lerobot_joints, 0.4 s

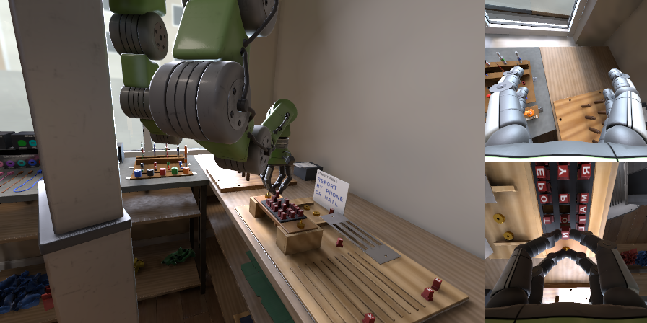R joints -26 -26 73 60 129 135 -5, 421 -32 128, 0 0 -100, -94 34 0, 8, tips 18 -12 147, 18 11 147, -18 6 146, -18 -6 146. L joints 42 1 40 100 146 108 -106, 499 572 352, 59 52 -62, 78 -57 26, 126, tips 18 74 147, 18 -74 147, -18 -74 147, -18 74 147. Torso joints 761. Base. Camera -149 -495 425, 64 72 -27, 75 -66 5
{"right_j1.pos": -26.0, "right_j2.pos": -26.2, "right_j3.pos": 73.2, "right_j4.pos": 59.7, "right_j5.pos": 129.3, "right_j6.pos": 135.3, "right_j7.pos": -4.7, "right_grip.pos": 6, "right_thumb_x.pos": 18.4, "right_thumb_y.pos": -12.3, "right_thumb_z.pos": 146.6, "right_index_x.pos": 18.4, "right_index_y.pos": 11.3, "right_index_z.pos": 146.6, "right_middle_x.pos": -18.4, "right_middle_y.pos": 6.2, "right_middle_z.pos": 145.7, "right_ring_x.pos": -18.4, "right_ring_y.pos": -6.0, "right_ring_z.pos": 145.7, "left_j1.pos": 42.0, "left_j2.pos": 1.3, "left_j3.pos": 39.5, "left_j4.pos": 99.9, "left_j5.pos": 146.0, "left_j6.pos": 107.7, "left_j7.pos": -105.6, "left_grip.pos": 100, "left_thumb_x.pos": 18.4, "left_thumb_y.pos": 74.0, "left_thumb_z.pos": 146.6, "left_index_x.pos": 18.4, "left_index_y.pos": -74.1, "left_index_z.pos": 146.5, "left_middle_x.pos": -18.4, "left_middle_y.pos": -74.1, "left_middle_z.pos": 146.5, "left_ring_x.pos": -18.4, "left_ring_y.pos": 74.1, "left_ring_z.pos": 146.5, "t1.pos": 760.5, "forward.pos": 0.0, "left.pos": 0.0, "turn_left.pos": 0.0}

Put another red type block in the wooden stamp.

{"right_j1.pos": -25.8, "right_j2.pos": -26.1, "right_j3.pos": 72.4, "right_j4.pos": 60.1, "right_j5.pos": 129.9, "right_j6.pos": 134.5, "right_j7.pos": -4.3, "right_grip.pos": 0, "right_thumb_x.pos": 18.4, "right_thumb_y.pos": -6.4, "right_thumb_z.pos": 144.4, "right_index_x.pos": 18.4, "right_index_y.pos": 3.3, "right_index_z.pos": 143.7, "right_middle_x.pos": -18.4, "right_middle_y.pos": 0.3, "right_middle_z.pos": 143.0, "right_ring_x.pos": -18.4, "right_ring_y.pos": -0.1, "right_ring_z.pos": 143.1, "left_j1.pos": 42.1, "left_j2.pos": 1.3, "left_j3.pos": 39.5, "left_j4.pos": 99.9, "left_j5.pos": 146.0, "left_j6.pos": 107.7, "left_j7.pos": -105.6, "left_grip.pos": 100, "left_thumb_x.pos": 18.4, "left_thumb_y.pos": 74.0, "left_thumb_z.pos": 146.6, "left_index_x.pos": 18.4, "left_index_y.pos": -74.1, "left_index_z.pos": 146.5, "left_middle_x.pos": -18.4, "left_middle_y.pos": -74.1, "left_middle_z.pos": 146.5, "left_ring_x.pos": -18.4, "left_ring_y.pos": 74.1, "left_ring_z.pos": 146.5, "t1.pos": 760.5, "forward.pos": 0.0, "left.pos": 0.0, "turn_left.pos": 0.0}
